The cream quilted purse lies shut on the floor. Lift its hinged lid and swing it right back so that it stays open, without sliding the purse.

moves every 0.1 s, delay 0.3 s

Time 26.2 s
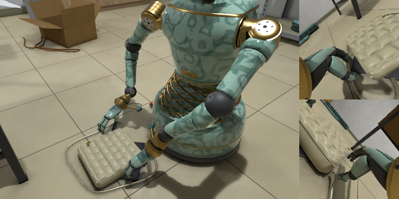C535 R455673433473593474438462431054t513506605i518573606m503573605e483595489 L490671379491597521580494560047t512491605i518431605m503431605e547588367

Rt502500500
hold
hold
Rt502500500
hold
hold
Rt501499500
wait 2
R499500501501500499500t516499498
R497501502502500498500
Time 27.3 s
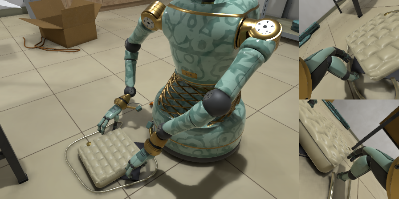C535 R455673432473593474439463430055t516506605i518573606m503573605e483595489 L490671379493598520579494560047t512491605i518431605m503431605e546588367

R496501502502500497500t514499498
R497501501502500497500
hold
R499500500
hold
hold
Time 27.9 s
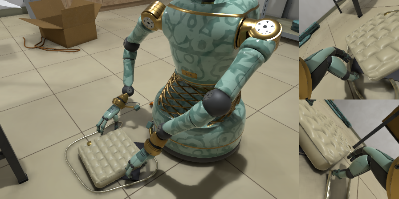C535 R454674433477595477437468429056t532504603i518573606m503573605e481594489 L490671379493598520579494560047t512491605i518431605m503431605e546588367

hold
R502499498497501500500 L499500503500499500500
R503498497495501500500 L498501505
R503498496496501500500 L497501506
R503499496 L497500506
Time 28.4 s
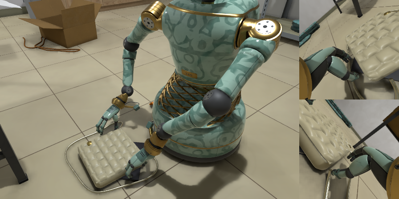C535 R453674433478595477437468429056t533504603i518573606m503573605e481594489 L490671379493598520579494560047t512491605i518431605m503431605e546588367

R504499495 L497500506500499500500
R504500494500501500500 L498500507501498500500t502500500
R504500493 L499500509501497501500i501500500
R505500492 L500500510501497501500t505501500
R505501492499500500500 L500500511501497500500
